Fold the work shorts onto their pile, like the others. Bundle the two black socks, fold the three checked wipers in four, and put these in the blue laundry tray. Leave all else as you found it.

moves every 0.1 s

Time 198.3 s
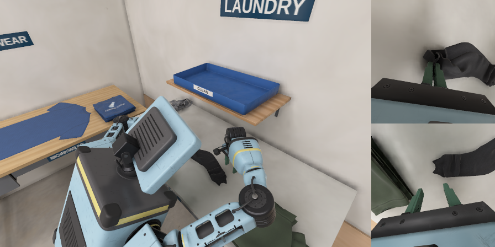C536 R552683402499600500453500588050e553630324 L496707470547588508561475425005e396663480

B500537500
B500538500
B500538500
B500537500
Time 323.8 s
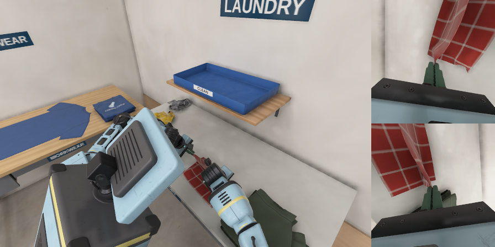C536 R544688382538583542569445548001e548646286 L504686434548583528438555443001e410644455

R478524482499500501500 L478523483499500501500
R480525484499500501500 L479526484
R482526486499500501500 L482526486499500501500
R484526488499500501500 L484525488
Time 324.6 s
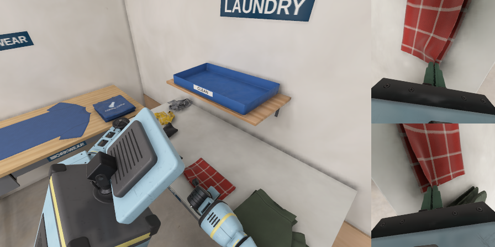C536 R530708371536584540570447548001e549656282 L490707423547584527438553442001e405654457

R497509497 L497509497
hold
R500500500
hold
hold
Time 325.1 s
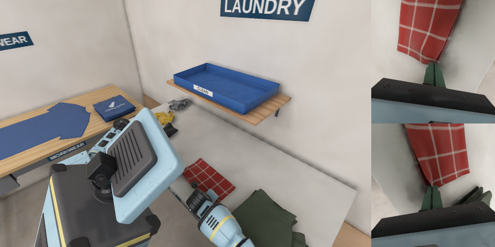C536 R529711370536584540570447548001e549658282 L489709422547584527438553442001e405655457

R500500500500500500510 L500500500500500500510
R500500500500500500507 L500499500500500500507
R500499500
hold
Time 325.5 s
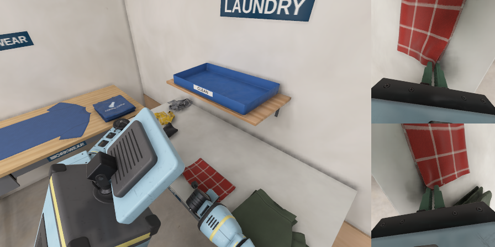C536 R529710370536584540570447548007e549658282 L489709422547584527438553442007e405655457

R500499500500500500509 L500500500500500500508
L499499500
R499498499500500500511 L499498499500500500511
R496495497 L497495497
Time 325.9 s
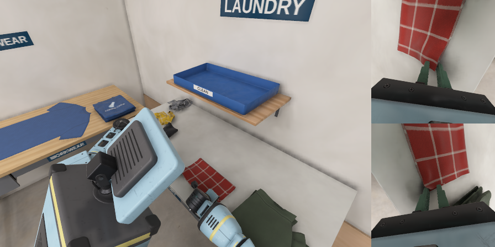C536 R528710370536584540570447548019e549658282 L488708422547584527438553442019e405655457

R493492494 L493492495
R490488491 L489487492
R488484490499500500510 L488484490500500500505e496488501
R490484492497496500500 L490484493
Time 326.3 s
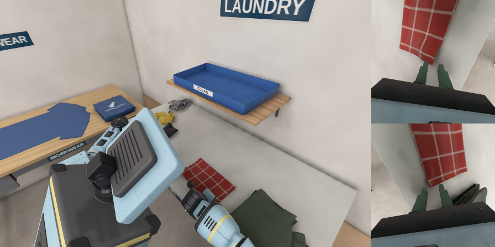C536 R524704366535585540569448549029e549655282 L484702419547584527438553442024e403652458

R494487497494491501508 L495486497500500501503
R497489502491489501500 L497488501499501501500
R498489505489488501508 L498488504499501501503
R499490507489487501500 L496489507
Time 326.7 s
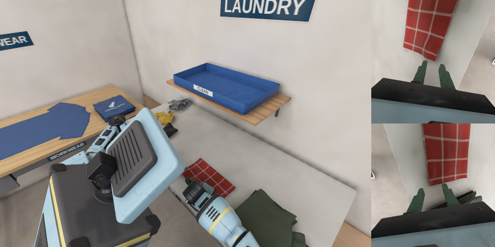C536 R523699367528590533560457567045e549650283 L482697419546585525437552443030e401649458

R500490509490486502508e497485512 L495489508500500501503
R501491512490486502500e497488515 L494489509499500501500
R502491515490487501509e496492520 L493490511499500501504
R504492518489487501500e495491524 L492492512
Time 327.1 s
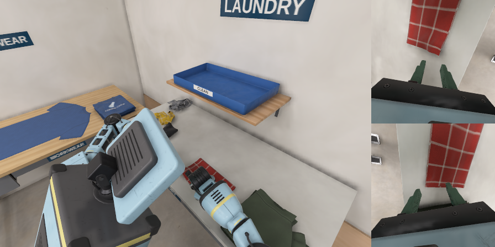C536 R524695373519595523545470584062e547645290 L479692424545586525436550442037e396647459

R507493522490487501508 L493491514500500500503
R509495525490487501500 L492493515
R512494528490487501500 L492493516499500501500
R509496521493491500500 L494496512
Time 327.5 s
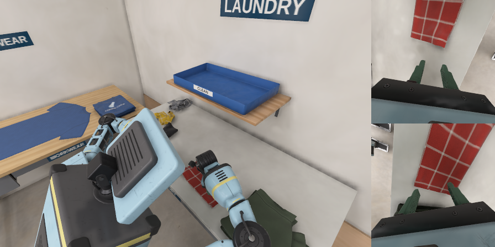C536 R528693384513598511529485595070e544642303 L476689430544586524435549442040e388646459

R504499509
hold
L500500499
R500500500500500500505
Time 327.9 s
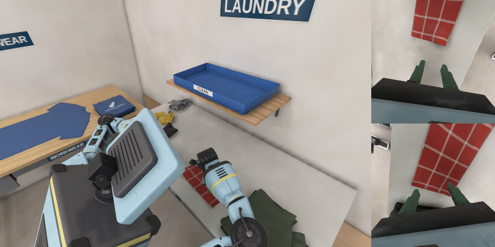C536 R529693385514598511527486595070e543642305 L476689431544586524435549442040e387646459

R501500508499495500500
R502501519498489500505
R503503525498485501500
R504505526498484501505
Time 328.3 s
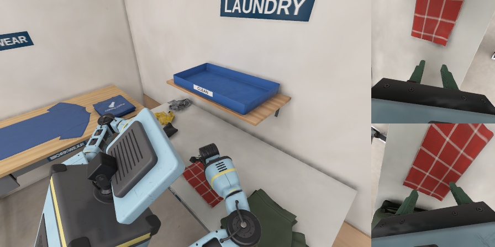C536 R530694393511599510511489599084e541643311 L476689431544586524435549442040e387646459

R504506525498484500500
R504507523498485500505
R504508522498485500500
R505509521497484500505
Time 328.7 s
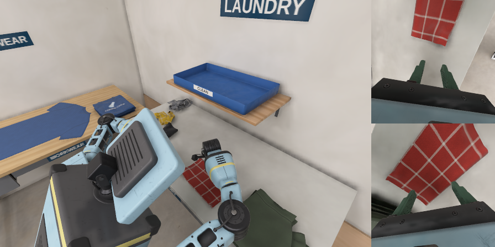C536 R532697403508599508487493599094e536645321 L476689431544586524435549442040e387646459

R505510520497484500500
R505511519498485500504
R505511518498485499500
R505512518498484499500
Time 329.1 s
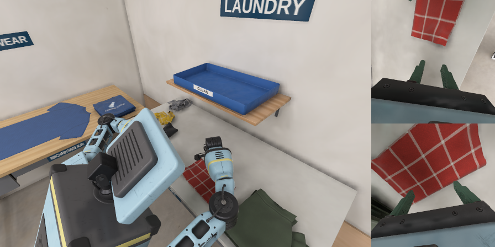C536 R535702411506600505464498593098e530648330 L476689431544586524435549442040e387646459

R506513517498484500500
R506514516498485501500
R506517515498485501500
R506520514498485501500
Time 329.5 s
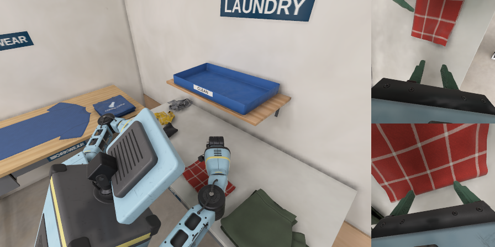C536 R538709417503600502443500582098e521652340 L476689431544586524435549442040e387646459

R504514509499489500500
R501506503
hold
R501500500 L500500500
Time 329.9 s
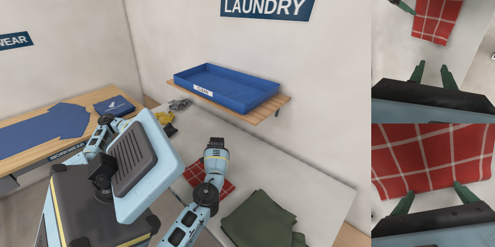C536 R538712419503600502438500578098e517654343 L476689431544586524435549442040e387646459

hold
hold
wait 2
R500501500
R500502500
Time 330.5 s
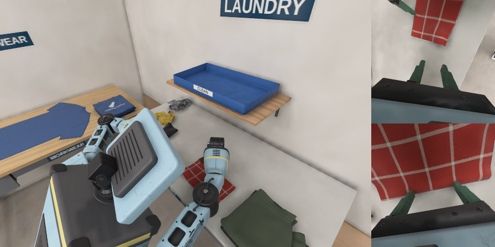C536 R538712419503600502438500578098e517654344 L476689431544586524435549442040e387646459

R500502500
R500502500
R500502500
R500502500
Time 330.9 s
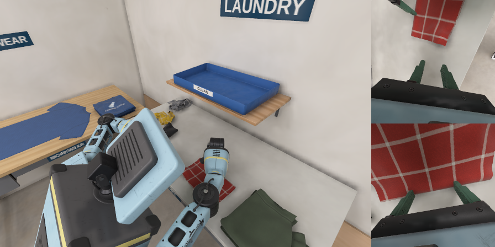C536 R538713419503600502438500578098e517655344 L476689431544586524435549442040e387646459

R500502500
hold
R500501500
hold
hold
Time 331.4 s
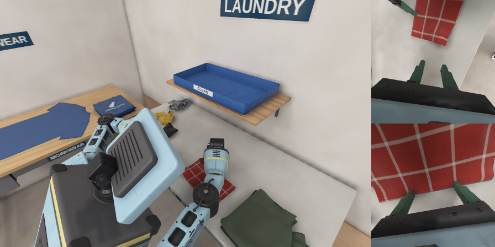C536 R538713419503600502438500578098e517655344 L476689431544586524435549442040e387646459

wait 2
R500501500
R500502500
R500502500
R500502500
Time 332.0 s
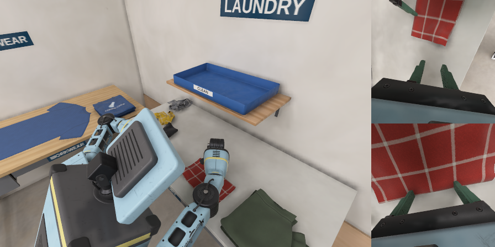C536 R538714419503600502438500578098e517656344 L476689431544586524435549442040e387646459

R500502500
R502502497500503500500
R505502494500508500500
R508502491500512501503
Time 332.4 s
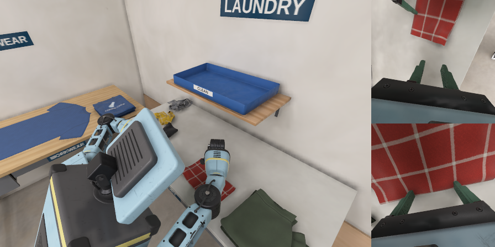C536 R540714417503600502444501583098e518656342 L476689431544586524435549442040e387646459

R508502489500513501503
R507502488500514501500
R507502488501515500497
R507502488501516500500
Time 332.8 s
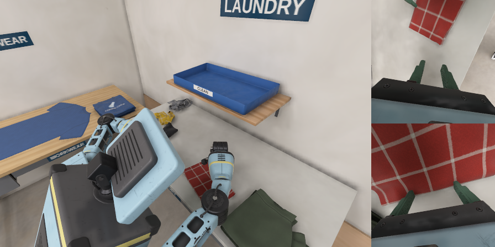C536 R543714412504600501463500593098e524655337 L476689431544586524435549442040e387646459

R506502487500517501500
R505502486500517501500
R505502485501517501500
R504502485501517501500
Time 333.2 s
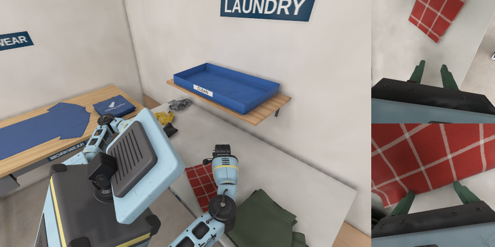C536 R545714406503600501487500599098e530655331 L476689431544586524435549442040e387646459

R503502485500517500503
R502502489500513500500
hold
hold
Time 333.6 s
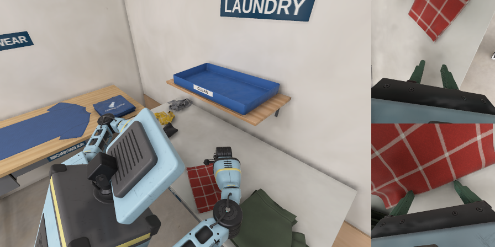C536 R545714403504600500502500600101e533655327 L476689431544586524435549442040e387646459

hold
hold
R500496500
R500490500
R499490501500498500500
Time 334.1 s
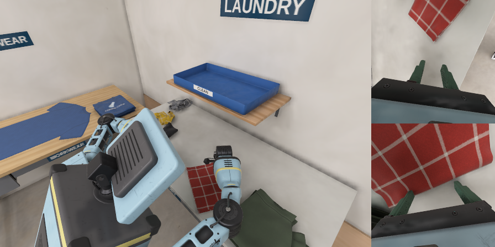C536 R545712403504600500502500600101e533654327 L476689431544586524435549442040e387646459

R498494502500495501500
R494498506500492502500
R491499510499490502500
R490500511499488501500
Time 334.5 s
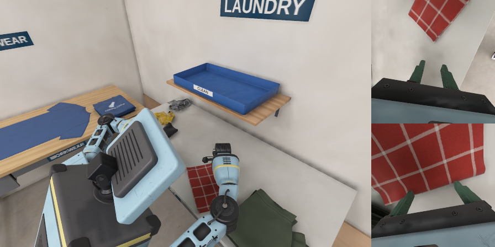C536 R542710406501600499488501599101e531653330 L476689431544586524435549442040e387646459

R492501509499489501500
R496506505500493501500
R498509502
R500506500
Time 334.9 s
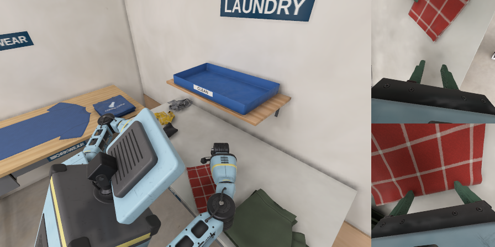C536 R540713408500600499479501598101e528655332 L476689431544586524435549442040e387646459

hold
R500500500500500500497
hold
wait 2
R500501500
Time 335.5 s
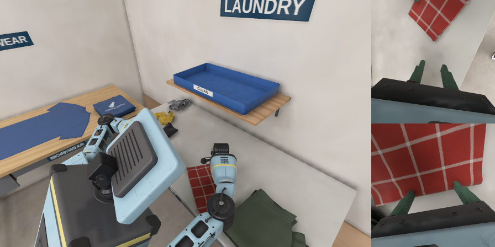C536 R540713408500600499480501598098e528655332 L476689431544586524435549442040e387646459

R500503500
R500504500500500500503
R500503500
R500503500500500500497
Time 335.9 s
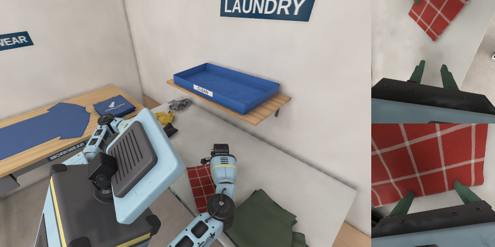C536 R540714408500600499480501598100e528656332 L476689431544586524435549442040e387646459

R500504500
hold
R500503500
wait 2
R501503498500503500503
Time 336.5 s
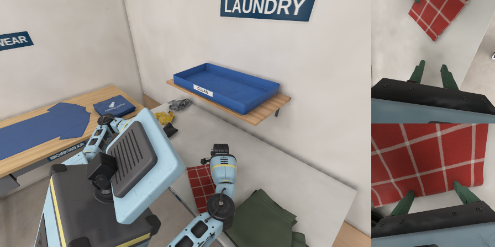C536 R540714408500600499480501598098e528656333 L476689431544586524435549442040e387646459

R503503495500508500500
R505503492500511500497
R506503490500513500500
R505503489500514501500
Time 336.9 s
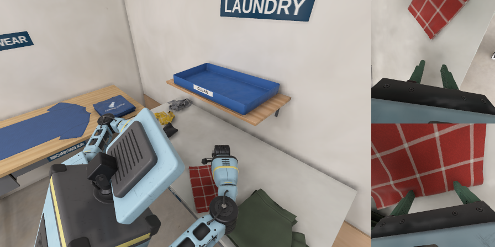C536 R542714405500600499494501600098e531656330 L476689431544586524435549442040e387646459

R505503489500515501500
R504503488500516500500
R502503487500517500500
R501504485500517501500
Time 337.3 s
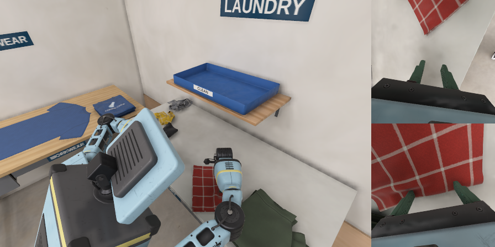C536 R543714400500600499518501598098e535656324 L476689431544586524435549442040e387646459

R500503484500517501503
R498504484499517501500
R497504484499517500500
R496504483500517500497
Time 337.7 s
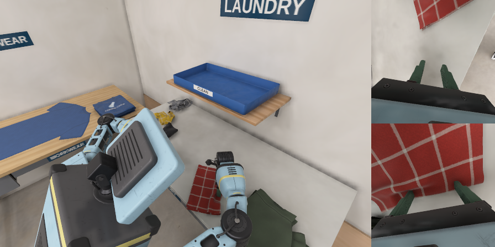C536 R542714394499600499542501591101e539656318 L476689431544586524435549442040e387646459

R495503483500517501500
R494504484499517501500
R493504485499516501500
R493503485499514500500
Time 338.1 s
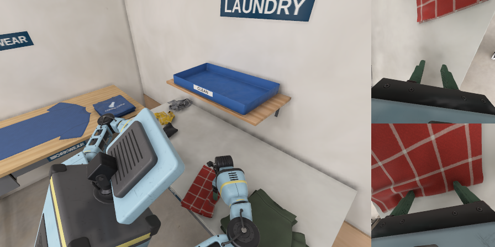C536 R540714387499600499563501578098e542656311 L476689431544586524435549442040e387646459

R493504486499513500500
R494504488499511501500
R495503491500508501503
R496503493
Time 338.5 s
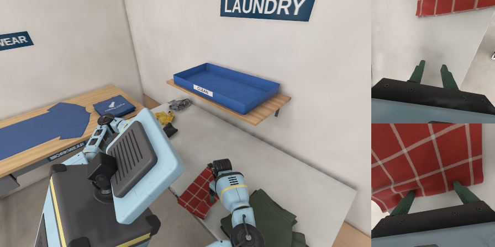C536 R537714383499600500574501567098e544656306 L476689431544586524435549442040e387646459

R497504495499501501500
hold
R499504498
R500504498499500500497
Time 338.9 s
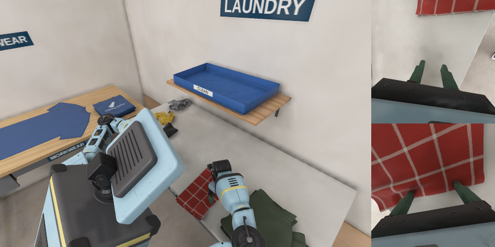C536 R537714382499600500575501566101e544656305 L476689431544586524435549442040e387646459

hold
hold
hold
hold
R499493499499500501494
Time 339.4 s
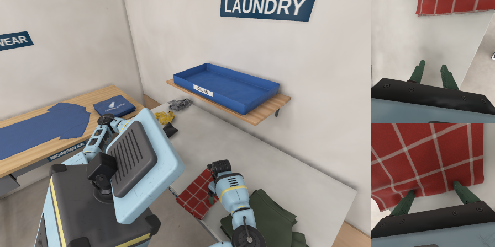C536 R537714381499600499575501566092e544656305 L476689431544586524435549442040e387646459

R499483499500500500490
R499477500503501498489
R498479500505501496478
R494480501508501494500
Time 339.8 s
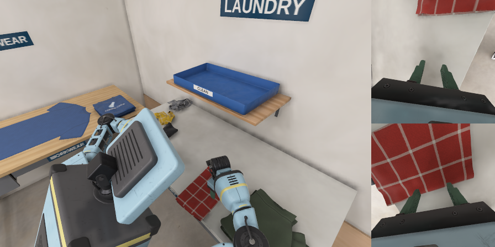C536 R536705381503600505575494565066e545652303 L476689431544586524435549442040e387646459

R489481501510501493483
R484482500511501492500
R481485500511501492500
R488491500507501496500
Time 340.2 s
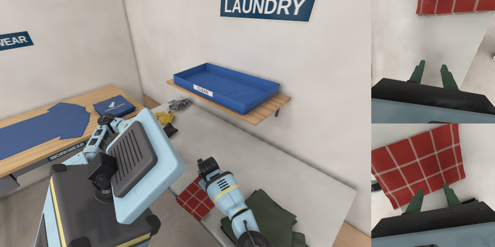C536 R529697382515597521575475562049e546648299 L476689431544586524435549442040e387646459

R496497500
R500500500500500500500
hold
hold
B496495500
